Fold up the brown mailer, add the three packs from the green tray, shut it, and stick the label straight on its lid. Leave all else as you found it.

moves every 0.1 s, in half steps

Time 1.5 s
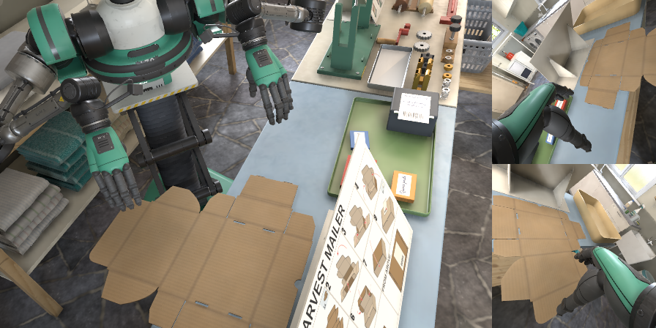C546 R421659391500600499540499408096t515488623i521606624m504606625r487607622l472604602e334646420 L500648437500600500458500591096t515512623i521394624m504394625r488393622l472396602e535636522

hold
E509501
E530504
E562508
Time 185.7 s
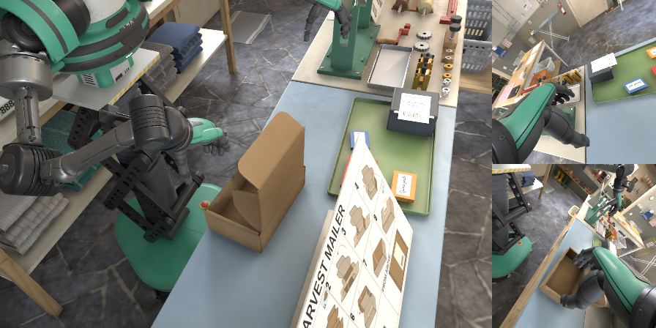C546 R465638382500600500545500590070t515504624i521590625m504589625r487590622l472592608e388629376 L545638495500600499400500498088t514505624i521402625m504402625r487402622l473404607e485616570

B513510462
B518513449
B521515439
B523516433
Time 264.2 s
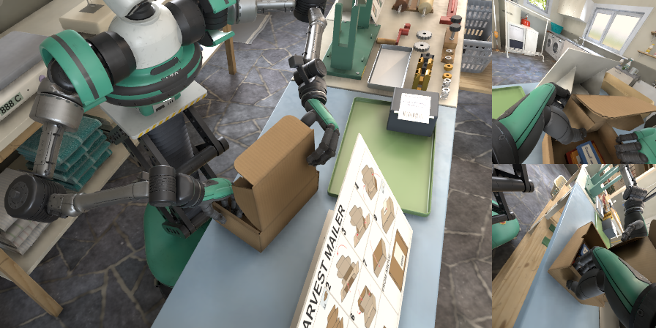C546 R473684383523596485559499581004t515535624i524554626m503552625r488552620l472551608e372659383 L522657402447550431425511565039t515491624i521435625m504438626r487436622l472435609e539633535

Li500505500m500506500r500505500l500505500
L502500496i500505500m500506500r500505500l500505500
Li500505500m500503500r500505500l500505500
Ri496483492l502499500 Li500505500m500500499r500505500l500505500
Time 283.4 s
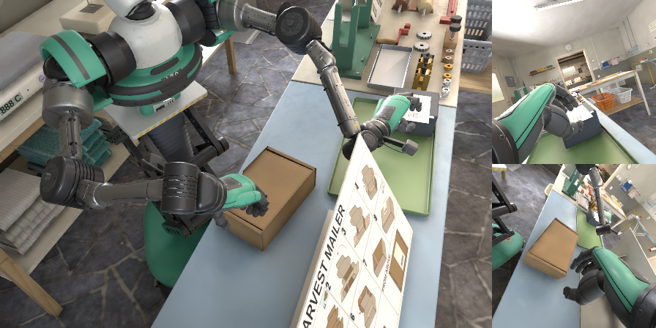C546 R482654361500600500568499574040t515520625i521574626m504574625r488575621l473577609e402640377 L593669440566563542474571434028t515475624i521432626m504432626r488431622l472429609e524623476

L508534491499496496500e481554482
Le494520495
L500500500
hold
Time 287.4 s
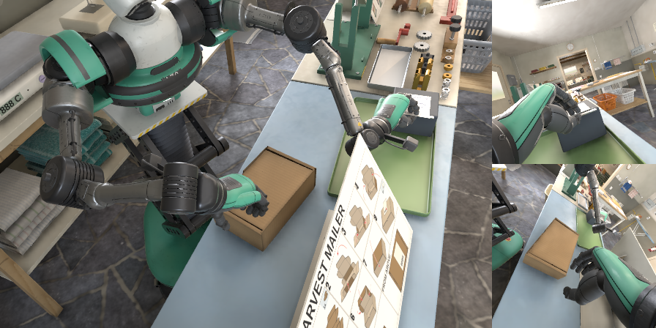C546 R482654361500600500568499574040t515520625i521574626m504574625r488575621l473577609e402640377 L596671449566562542476571434000t516460623i521447625m504444625r488439621l472447609e529626482

L505460514r500501500e507458510
L505452514t500496499m500501500e507456512
L505446514i499505498m500499500e505454514
L504444515t500498500i499503499m501501499e504452515
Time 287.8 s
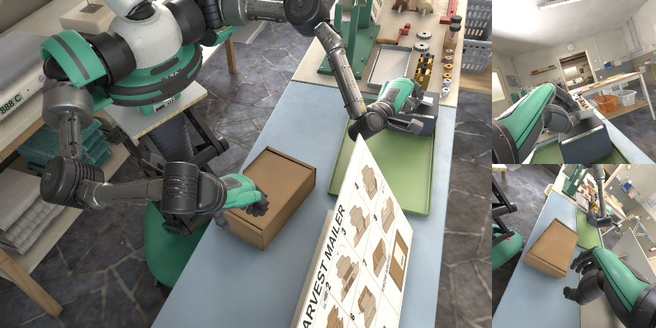C546 R482654361500600500568499574040t515520625i521574626m504574625r488575621l473577609e402640377 L598661452566562542475571434000t516459622i521448624m504445625r488440621l472447609e530617485

L505442516t500497499i499503499m501503498e503454518
L506438515e500454517
L506436515t501496499i500504499m500502499e499456516
L505452514
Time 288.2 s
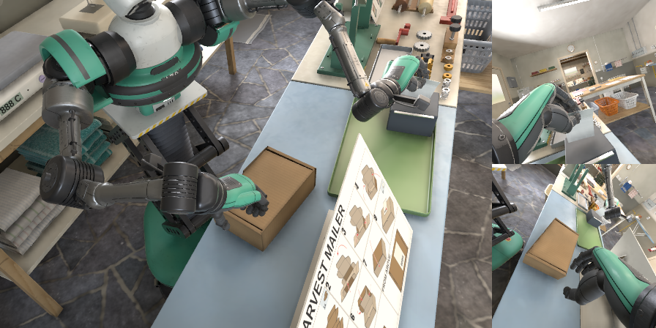C546 R482654361500600500568499574040t515520625i521574626m504574625r488575621l473577609e402640377 L599648455566562542476571434000t516460623i521448625m504447624r488440621l472447609e530606489

L500478507
Li500505498
Lt501495499m500502500
hold
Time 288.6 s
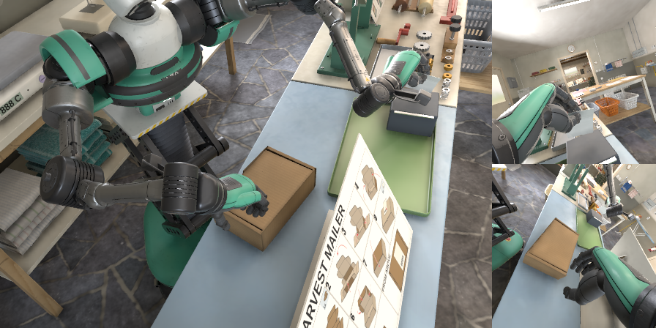C546 R482654361500600500568499574040t515520625i521574626m504574625r488575621l473577609e402640377 L599646455566562542475571434000t516460623i521448625m504446625r488440621l472447609e530604491

L484500492500508500500
L456500478500522500500t501494498i499505498m500503499
L434498469500534500500e497460525
L429500466500538500500e495462524
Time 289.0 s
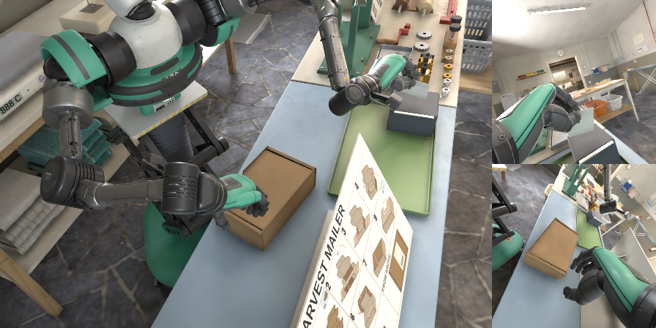C546 R482654361500600500568499574040t515520625i521574626m504574625r488575621l473577609e402640377 L589647450573562529464571440000t516459623i521448625m504447625r488440621l472447609e530600494

L429502466498536501500t501492498i499507498r500501500e496470521
L432502466500536503500t501491496i499508497m500503498e495476514
L433502465501536502500t502490496e493476510
L433502465500536500500t502489496i500509496m500504498r500501500e493480508
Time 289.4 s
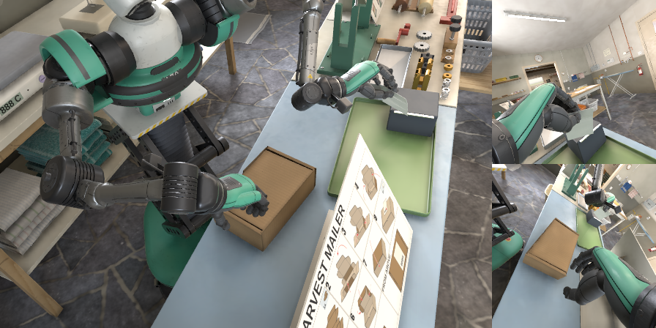C546 R482654361500600500568499574040t515520625i521574626m504574625r488575621l473577609e402640377 L574647441578562508448571452000t516459623i520449625m504448624r488441621l472447609e529594497

L432502466500538500500i500508497m500503499e493482508
L432500466498538501500t502491497e492482506
L435502467498536501500t502490497r500501500e492484503
L435500467500536500500t501494498i499506498m500502499e493486500
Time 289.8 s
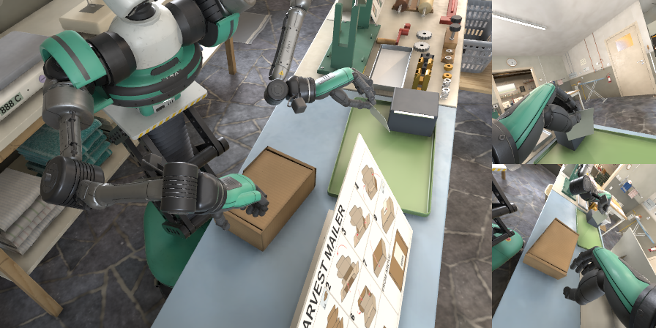C546 R482654361500600500568499574040t515520625i521574626m504574625r488575621l473577609e402640377 L561647434578562488438571466000t516459623i521449625m504448625r488441621l472447609e527590498

L433502465501538502500e492486499
L433502465501538502500e496492501
L435502467500538500500e505504506
L436502465498538501500e509510508
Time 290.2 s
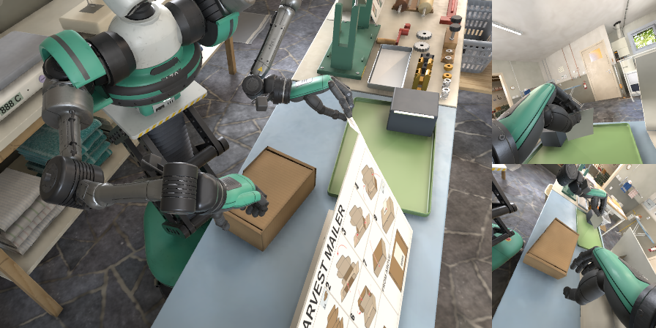C546 R482654361500600500568499574040t515520625i521574626m504574625r488575621l473577609e402640377 L545648424570562464431571488000t516460623i521449625m504448625r488442621l472447609e527589498

L436500465498538501500t502491497i499507497r500501500e516520511
L436500465500536500500t502490496i499508496m501503499e520528510
L436502465500536500500t502489496e514522505
L435502464498538501500r500501500e516526508
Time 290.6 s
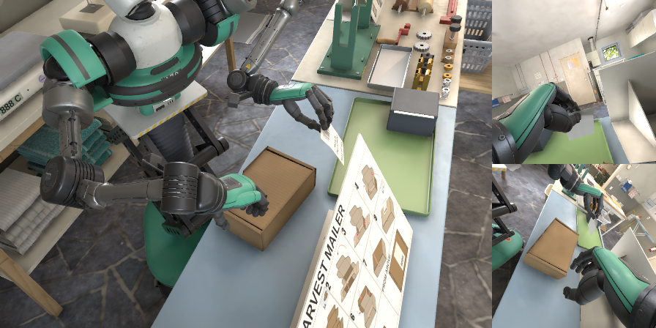C546 R482654362500600500568499574040t515520625i521574626m504574625r488575621l473577609e402640377 L530648415557562447430571508000t516459623i520449625m504448625r488443621l472447609e529593500

L435500464498540501500i500509497e514526509
L438500464498538501500e513522508
L436502465500538500500e510522503
L438502464500538500500e504514499
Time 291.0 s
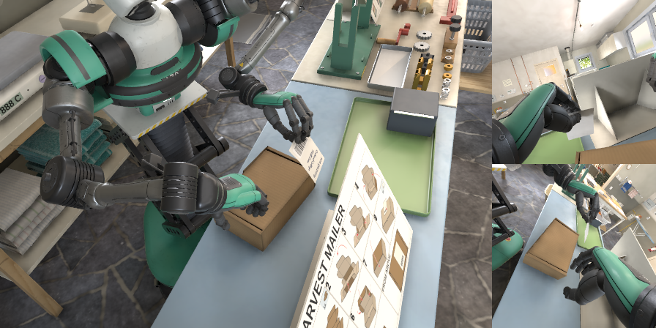C546 R482654361500600500568499574040t515520625i521574626m504574625r488575621l473577609e402640377 L515649407540563433435571528000t516459623i521449625m504448625r488444621l472447609e532598500

L438502464498538501500e500502497
L437500463498538501500e494492492
L437502463500538500500e497494492
L438502461500538500500e498502491
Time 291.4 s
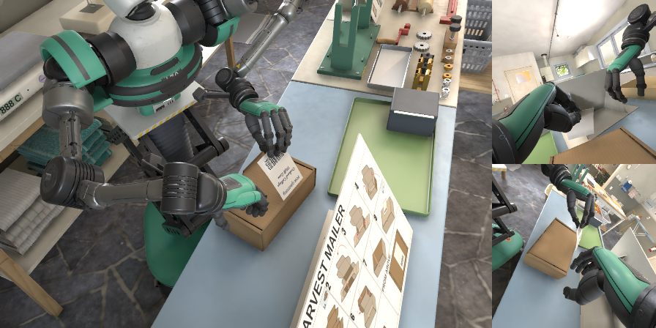C546 R482654361500600500568499574040t515520625i521574626m504574625r488575621l473577609e402640377 L503649399522562425444571543000t516459623i521449625m504448625r488444621l472447609e531598498

L454500472500530500500e499502496
L479502488e498498497
Lt501492497i499507497r500501500
L502500499498502501500t501494498i499506497m500502499
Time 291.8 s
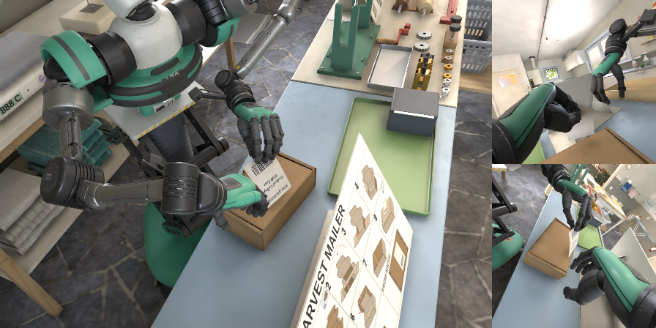C546 R482654361500600500568499574040t515520625i521574626m504574625r488575621l473577609e402640377 L496649395512562423450571550000t516460623i521449625m504448625r488444621l472447609e531598497

hold
hold
hold
L498506501496486505500
